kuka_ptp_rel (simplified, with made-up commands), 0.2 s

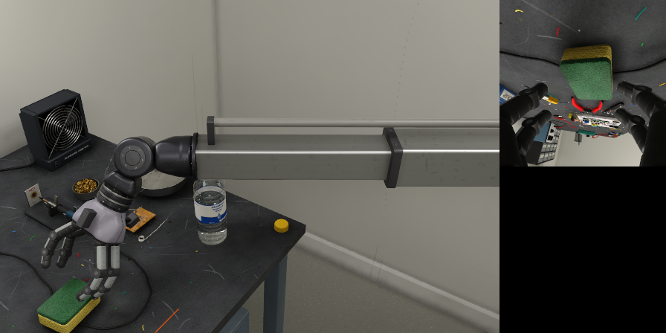R joints -79 311 309 29 -61 -153, 183 1217 73, -33 56 -76, -74 -65 -16, 81, tips 19 -48 147, 18 48 147, -18 49 146, -18 -49 147. Torso joints 790. Camera -490 1025 745, 81 -15 -57, -19 -98 0

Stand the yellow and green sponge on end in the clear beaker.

GRIP(80.2)
